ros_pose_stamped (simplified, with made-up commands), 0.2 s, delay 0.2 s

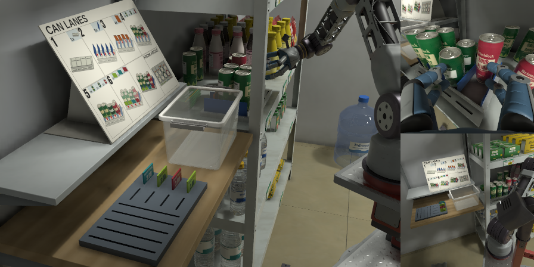R 180 -606 113, 85 -41 -33, -43 -90 0, 74, tips 19 -45 146, 18 45 147, -18 45 147, -18 -45 146. Base. Camera 1387 407 600, -59 -68 -44, -75 66 -1
pose: {position: {x: 0.1795, y: -0.6059, z: 0.1135}, orientation: {x: 0.795, y: -0.179, z: 0.564, w: 0.130}}
gripper: {position: 0.0741}
thumb: {thumb_x: 0.0186, thumb_y: -0.0453, thumb_z: 0.1465}
index: {index_x: 0.0184, index_y: 0.0448, index_z: 0.1465}
middle: {middle_x: -0.0184, middle_y: 0.0446, middle_z: 0.1465}
ring: {ring_x: -0.0184, ring_y: -0.0448, ring_z: 0.1465}
base: {forward: 0.0000, left: 0.0000, turn_left: 0.000}

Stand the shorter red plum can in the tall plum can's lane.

pose: {position: {x: 0.1319, y: -0.6982, z: 0.1067}, orientation: {x: 0.740, y: -0.323, z: 0.538, w: 0.243}}
gripper: {position: 0.0749}
thumb: {thumb_x: 0.0186, thumb_y: -0.0457, thumb_z: 0.1465}
index: {index_x: 0.0184, index_y: 0.0454, index_z: 0.1465}
middle: {middle_x: -0.0184, middle_y: 0.0452, middle_z: 0.1465}
ring: {ring_x: -0.0184, ring_y: -0.0455, ring_z: 0.1464}
base: {forward: -0.0001, left: 0.0001, turn_left: 0.000}
